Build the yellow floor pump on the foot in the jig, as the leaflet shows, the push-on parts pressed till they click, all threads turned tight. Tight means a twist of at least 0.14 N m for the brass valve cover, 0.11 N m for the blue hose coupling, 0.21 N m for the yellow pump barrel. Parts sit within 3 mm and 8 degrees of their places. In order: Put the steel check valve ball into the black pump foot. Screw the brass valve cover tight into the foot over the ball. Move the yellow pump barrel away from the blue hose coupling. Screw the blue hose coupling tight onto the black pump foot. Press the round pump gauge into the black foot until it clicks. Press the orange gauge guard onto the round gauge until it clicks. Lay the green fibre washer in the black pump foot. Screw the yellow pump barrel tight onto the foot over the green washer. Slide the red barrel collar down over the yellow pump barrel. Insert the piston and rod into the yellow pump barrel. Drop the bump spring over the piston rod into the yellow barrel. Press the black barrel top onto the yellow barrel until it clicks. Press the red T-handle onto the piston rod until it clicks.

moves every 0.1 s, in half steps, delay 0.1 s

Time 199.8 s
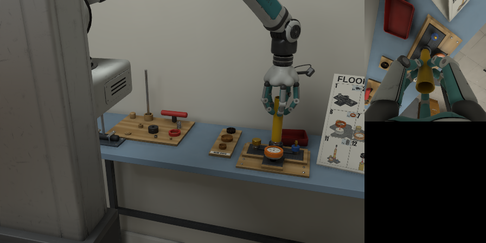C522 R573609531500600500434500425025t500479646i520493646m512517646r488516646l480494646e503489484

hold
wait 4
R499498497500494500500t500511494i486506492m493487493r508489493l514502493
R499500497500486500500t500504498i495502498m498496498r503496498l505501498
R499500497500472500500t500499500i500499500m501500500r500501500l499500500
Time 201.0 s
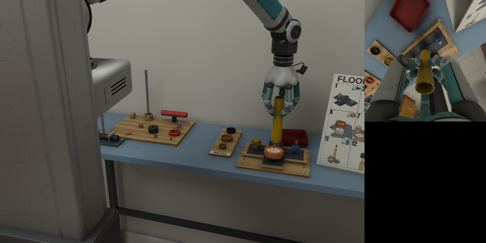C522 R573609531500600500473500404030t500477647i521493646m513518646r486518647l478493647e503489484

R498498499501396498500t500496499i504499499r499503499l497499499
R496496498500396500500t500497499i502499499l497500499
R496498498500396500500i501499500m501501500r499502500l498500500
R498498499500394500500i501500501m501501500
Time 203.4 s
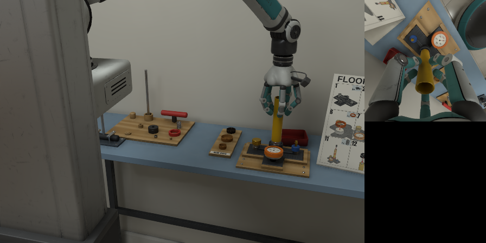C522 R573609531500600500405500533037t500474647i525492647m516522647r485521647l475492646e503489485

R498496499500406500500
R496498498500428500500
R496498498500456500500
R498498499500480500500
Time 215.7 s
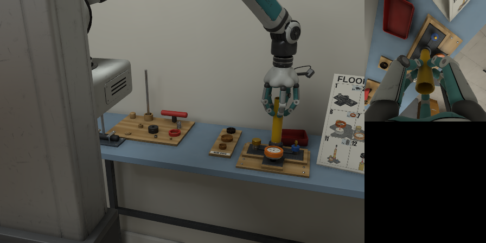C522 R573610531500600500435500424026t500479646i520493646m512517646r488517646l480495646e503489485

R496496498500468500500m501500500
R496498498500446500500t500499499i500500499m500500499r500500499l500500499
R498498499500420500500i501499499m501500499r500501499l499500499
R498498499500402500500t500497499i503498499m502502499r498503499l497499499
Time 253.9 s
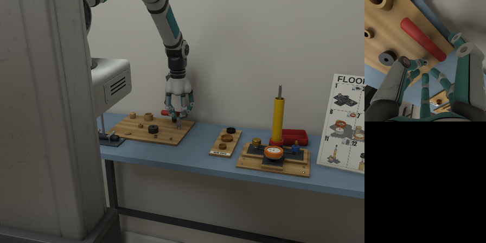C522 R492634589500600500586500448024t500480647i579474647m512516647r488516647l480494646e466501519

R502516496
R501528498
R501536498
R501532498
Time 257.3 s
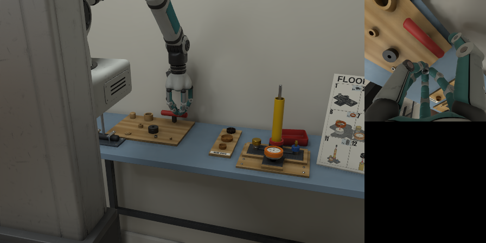C522 R493629589500600500586500448013t500486648i579474647m509512648r491512648l485496647e466497518

R544448467i496501500m498498499
R565440453i495502500
R580438442i495502500
R589438438i495502500
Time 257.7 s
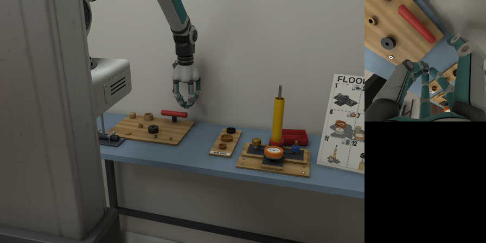C522 R501618583500600500586500448015t500486648i574476647m510513648r491513648l486496647e470488513

R589442436i495502500
R590444434i495502500
R590444434i495501500
R590442434i495501500
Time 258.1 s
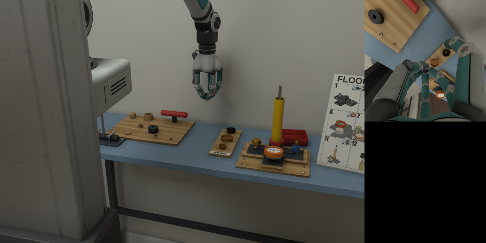C522 R520606569499600500586501448015t500486648i568478647m510513648r491513648l486496647e477478503

R590444434i495501500
R589444436i495502500
R589444436i495502500
R589442436i495502500
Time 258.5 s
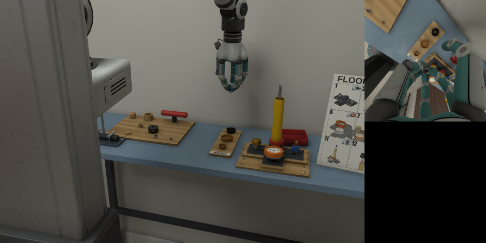C522 R540594555499600500586501448015t500486648i562480646m510513648r491513648l486496647e484472493

R589444436i495502500
R588446435i495502500
R585452436i495502500
R574466444i495501500
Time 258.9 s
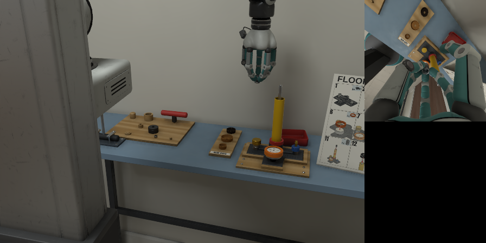C522 R559582541499600500586501448015t500486648i556482646m510513648r491513648l486496647e491470484

R559484456i495501500
R536500474i495501500
R516510486i495502500
R505508494i495502500
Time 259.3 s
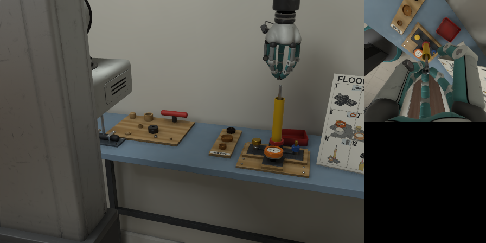C522 R573579532499600500586501448015t500486648i551483646m510513648r491513648l486496647e496473480

Ri495502500
Ri495501500
Ri495501500
Ri495502500
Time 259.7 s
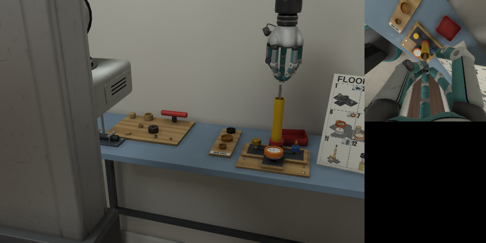C522 R574580531499600500586500448015t500486648i545485647m510513648r491513648l486496647e497474480

Ri495502500
Ri495502500
Ri495501500
Ri495501500
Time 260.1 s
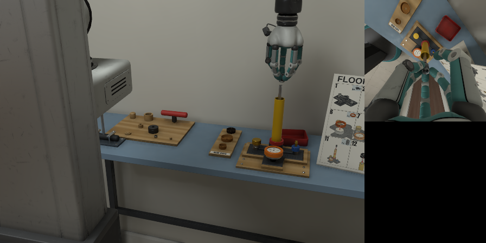C522 R574580531500600500586500448015t500486648i539487647m510513648r491513648l486496647e497473480

Ri495502500
Ri496502500
Ri496502500
Ri495501500
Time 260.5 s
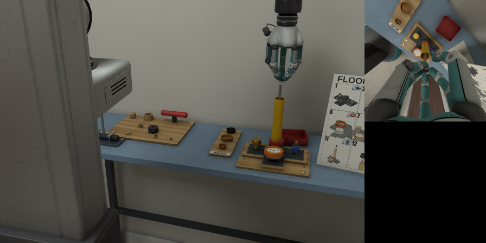C522 R574580531500600500586500448015t500486648i534489647m510513648r491513648l486496647e497473480

Ri495501500
R496498500i495501500
R494498499i495502500
Ri495502500
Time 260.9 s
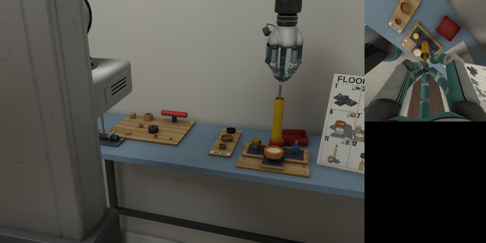C522 R573580531500600500586500448015t500486648i528490647m510513648r491513648l486496647e497473480

Ri495502500
Ri495502500
Ri495502500
Ri495502500
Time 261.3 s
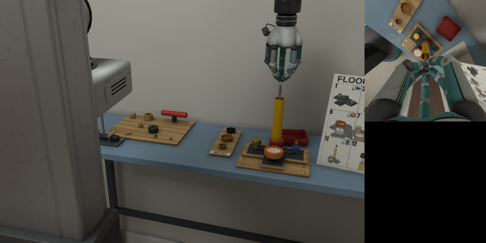C522 R573580531500600500586500448015t500486648i523493647m510513648r491513648l486496647e497473480

R496502498i495502500
R496506498i495502500
R497510496i494502500
R499508497i494502500
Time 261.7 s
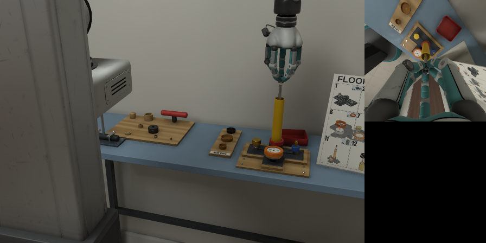C522 R573581531500600500586500448015t500486648i517495647m510513648r491513648l486496647e497473480

R498508499i494502500
R498508499t500508496i491503495m493491494r507490494l510502495
R496508498t500515492i483505488m488483488r513482487l518505489
R496504498t500517490i480506485m486481485r515479484l522506486
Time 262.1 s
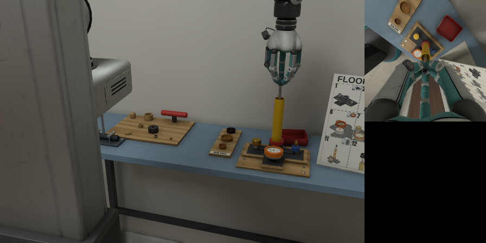C522 R573583531499600500586500448014t500486648i513496648m509512648r491512648l486496647e497475480

R498500499t500514492i484505489m488485489r512483487l517505489
hold
Rm489485489
hold
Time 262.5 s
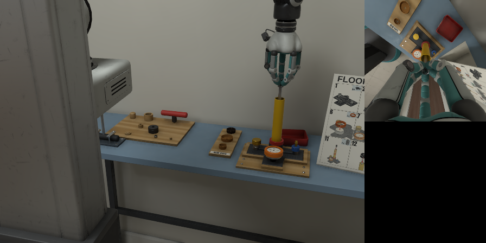C522 R573584531500600500586500448012t500487647i513496647m509511647r492511648l487496646e498475481

R496502498
R496512498
R496526498
R499540497
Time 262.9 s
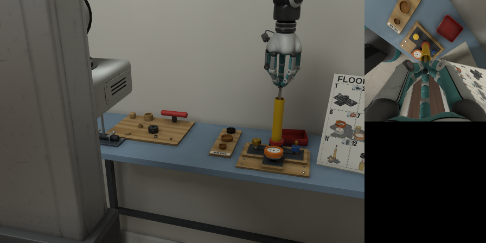C522 R573585531500600500586500448012t500487647i513496647m509511647r492511648l487496646e498476481

R499542497
R498532499
R498518499
hold
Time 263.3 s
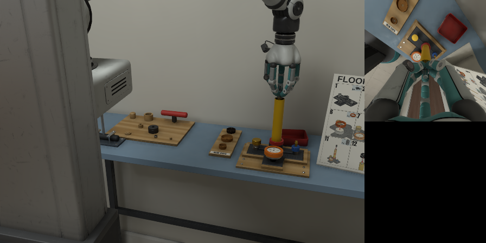C522 R573594531499600500586500448012t500487647i513496647m509511647r492511648l487496646e500480482

hold
hold
R496498498500502500500t500507496i492503495m494493495r506491494l508503495
Rt500499500i499500500m500499500r500499500l501500500
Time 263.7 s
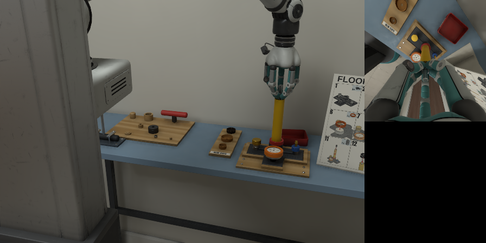C522 R573595531500600500586500448012t500487647i513496647m509511647r492511648l487496646e500480482

R498498499500502500500i501500500m500501500r500501500l499500500
R498496499
R498496499501502498500t500500499i500500499m500501499r500500499l500500499
R496494498t500499499i501500499m501501499r499500499l499500499
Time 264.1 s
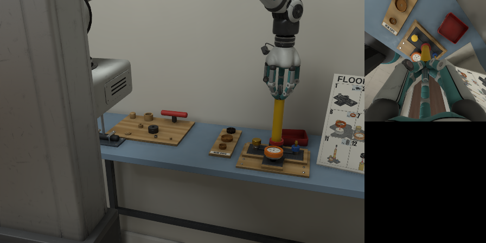C522 R573595531499600500585500447016t500485648i515495647m510513648r491513648l485496647e500480482

R496486498500500500500t500495499i504498499m503504499r497504499l496498499
R496472498500496500500t500491500i508497500m504506500r495507499l492497500
R496452500t500490500i510497500m505508500r494508499l490496500
R487440502t500490500i511497501m506508500r494508500l489496501
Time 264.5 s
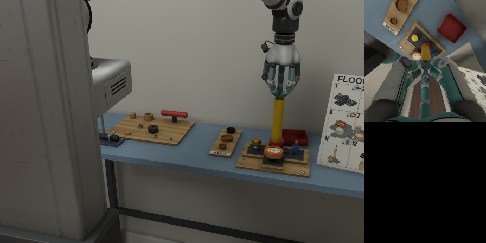C522 R573592531500600500585500447024t500480647i518494646m512516647r488516647l482494646e499478482

R469448513t500491500i510497500m506508500r494508500l490496501
R445468523i506498500r496505500
R419496535500498500500m502503500l497499500
R401518543
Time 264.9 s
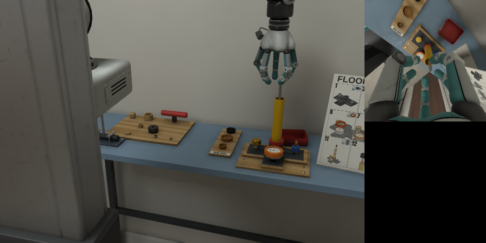C522 R567582534500600500585500448047t500469647i530491646m518525647r482525646l470490647e494471481

R392536548499496502500
R392544548
R393550546500498500500
R393550546500496500500
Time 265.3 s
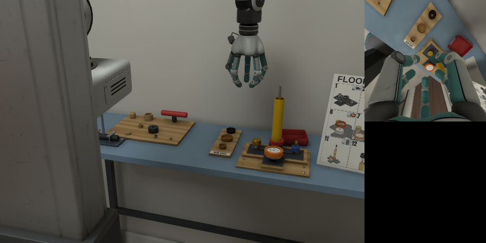C522 R545589545500600500587500450049t500468647i531490646m519526647r481526646l469490647e485467487

R391552545502496501500
R393552546502496501500
R393550546502496501500
R395550547500496500500
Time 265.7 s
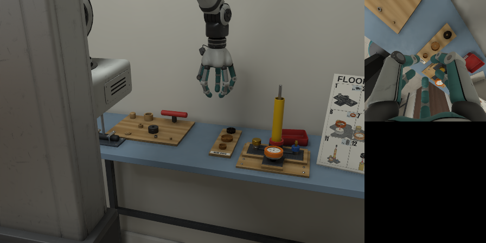C522 R522601555500600500588500452049t500468647i531490646m519526647r481526646l469490647e478468496

R393552546500496500500
R395550547502496501500
R396550545502496501500
R396552545
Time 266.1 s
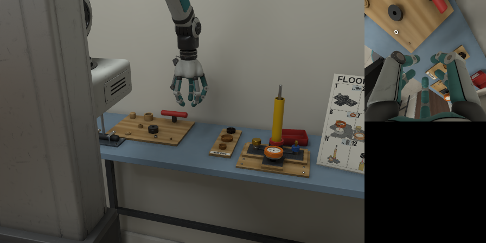C522 R499612566500600499589500455049t500468647i531490646m519526647r481526646l469490647e469474505

R396556545502498501500
R401558543502498501500
R416556535
R436552528502498501500
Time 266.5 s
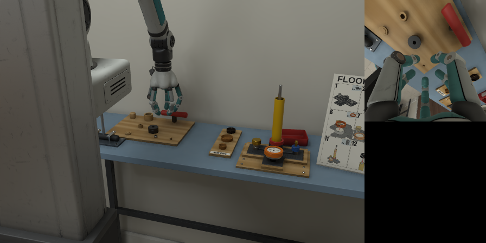C522 R477625576500600500590500456049t500468647i531490646m519526647r481526646l469490647e458483515

R462540516
R481528506
R496512500
hold
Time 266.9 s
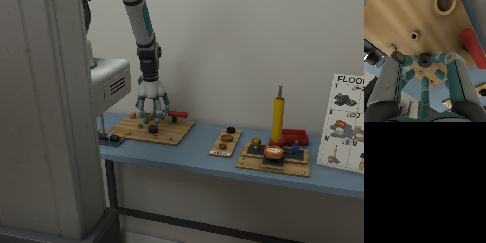C522 R467634581500600500590500457049t500468647i531490646m519526647r481526646l469490647e453491520

R501498498500500500500
hold
hold
hold
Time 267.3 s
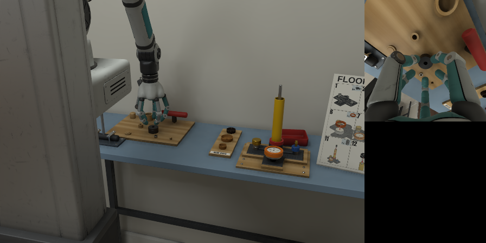C522 R467635581500600500590500457049t500468647i531490646m519526647r481526646l469490647e453491520

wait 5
R504498497
hold
R504498497
hold
hold
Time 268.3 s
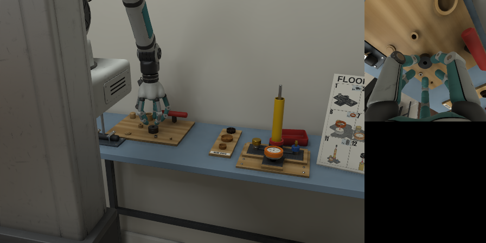C522 R468635581500600500590500457049t500468647i531490646m519526647r481526646l469490647e454491520

R501506498
R501516498
R501528498
R501536498
R501532498
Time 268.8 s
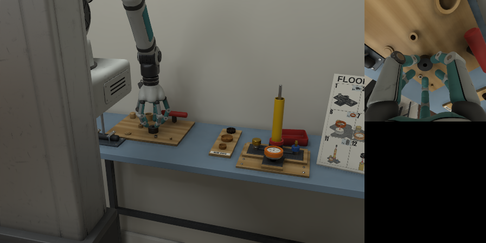C522 R468638581500600500590500457049t500468647i531490646m519526647r481526646l469490647e454494521

R503520499
R501508498
R502502496
hold
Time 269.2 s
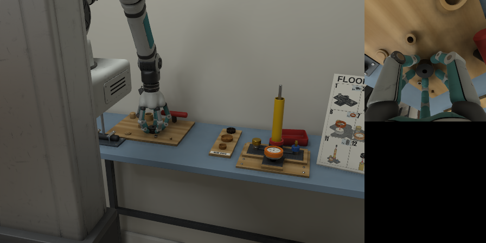C522 R468644581500600500590500457049t500468647i531490646m519526647r481526646l469490647e454498522

hold
Rt500503500i499500500m499499500r501499500l502501500
R501498498500502500500t500506500i496501500m497496500r503496500l505502500
Rt500506500
R501498498500502500500t500506500i496501500m497496500r503496500l505502500
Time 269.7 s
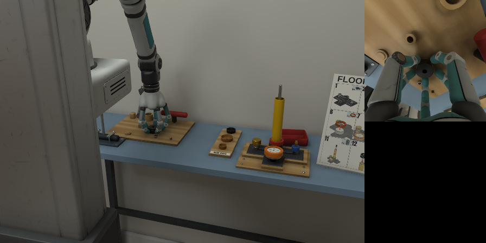C522 R468644581500600500590500457045t500471647i530490646m518525647r482525646l471491647e454498522

Rt500506500i495501500m497496500r503496500l505502500
R501496498500502500500t500501500i495502500m497496500r501498500l505502500
R501484498t500500499i495502500m500500499r500500499l501500500
R505470496t500507497i495502498m496495497r504494497l507502497
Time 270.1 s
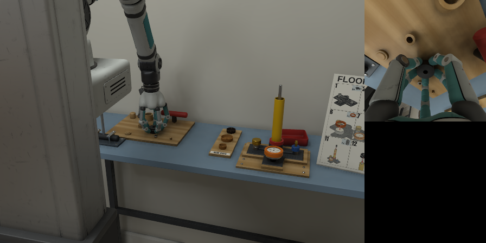C522 R468644581500600500590500456037t500475648i525492647m516522647r484522647l475492648e454498522

R516444490t500515494i486505492m490486492r510486492l517505491
R534424482t500520490i477507486m485478486r516478486l526508485
R559412472t500520489i475508484m483476484r517476484l527509483
R581414461i476508485
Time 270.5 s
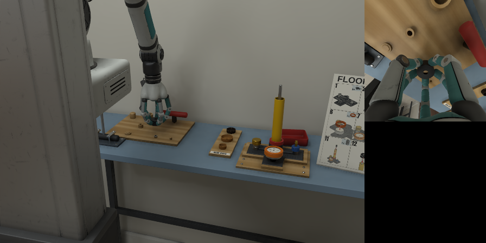C522 R471633579500600500589500455034t500477647i523493646m515521646r485521646l477493647e456489519

R598424454m484477484l526509484
R604432451
R607438450
R609442451500498500500
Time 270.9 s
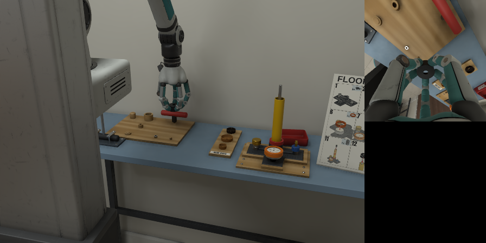C522 R491616570500600500589500455033t500477647i523492646m515521646r485521646l477493646e465476509

R610444449
R610444449
R610444449
R610444449
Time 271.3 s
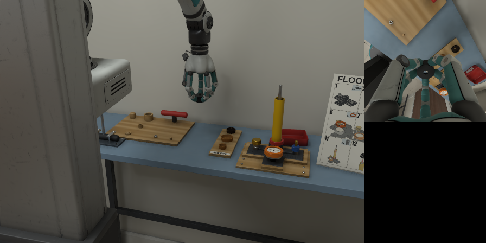C522 R514604559500600501590501456033t500477647i523492646m515521646r485521646l477493646e474469498

R608444448498498499500
R608444448
R608446448
R607446450r515477484l525510484
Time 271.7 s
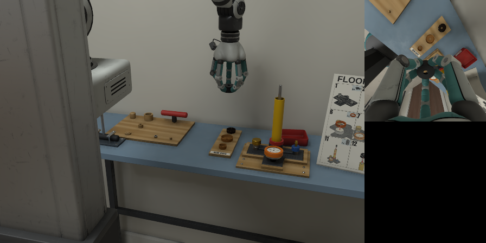C522 R538592548500600500590500457033t500477647i523492646m515521646r485521646l477493646e483467489

R607448450
R607452450
R595466455
R578480462
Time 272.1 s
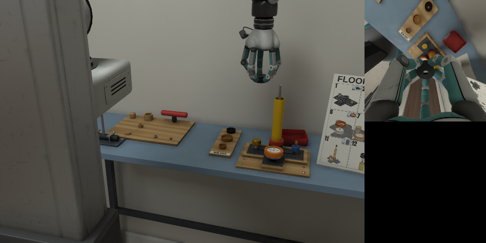C522 R561582537500600500590500457033t500478646i523492646m515521646r485521646l477493646e491469482

R550498474
R525508486
hold
R499500497
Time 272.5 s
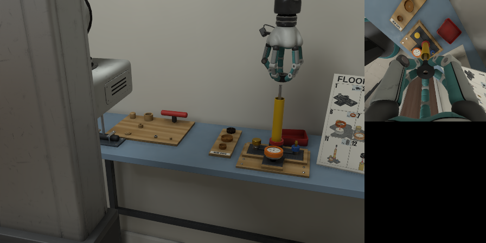C522 R573581531499600500590500457033t500478646i523492646m515521646r485521646l477493646e497474480

hold
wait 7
Rt500519490i477509485m485476484r515476485l525511484
R496498500
hold
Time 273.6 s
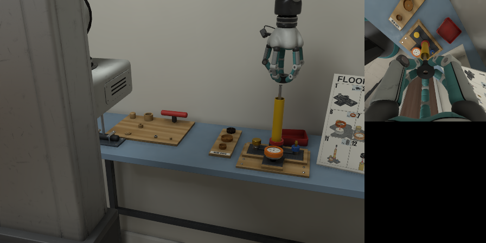C522 R574581531500600500590500457033t500478646i523492646m515521646r485521646l477493646e497474480

R496496500
R496496498
hold
hold
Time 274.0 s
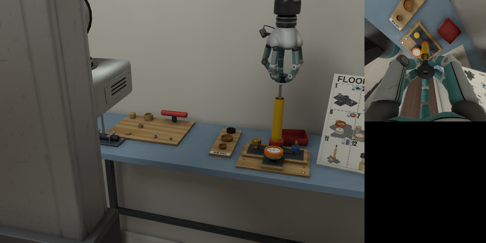C522 R573581531500600500590500457034t500478646i523493646m515521646r485521646l477493646e497474480

R496502498
R494506499
R494510499
R496510500
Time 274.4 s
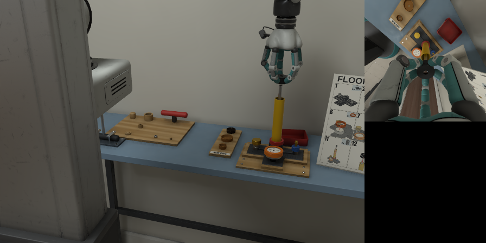C522 R573582531500600500590500457034t500478646i523493646m515521646r485521646l477493646e497474480

R498510499
R498508499
R498508499
R496508498
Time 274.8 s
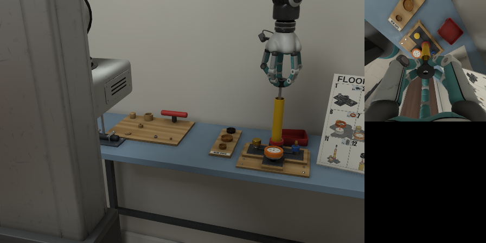C522 R573585531500600500590500457034t500478646i523493646m515521646r485521646l477493646e497475481

R496510498
R498510499
R498508499
R499508497
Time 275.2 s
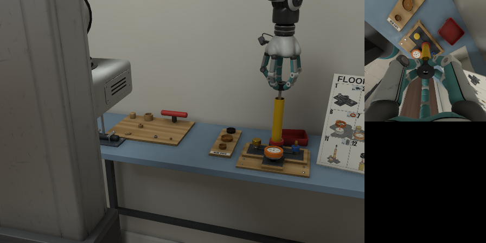C522 R573587532500600500590500457034t500478646i523493646m515521646r485521646l477493646e498476481

R497510496
R498510499i477510486m484476484r514475484l525511484
R498508499
R498508499
